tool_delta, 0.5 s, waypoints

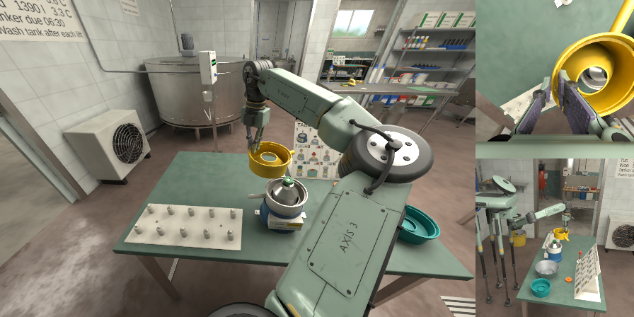R 57 313 516, 0 100 0, 82 0 -58, 11. Base. Camera 587, 0 58 81, 100 0 0

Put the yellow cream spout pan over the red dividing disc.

R529592490499501569489 B500500500
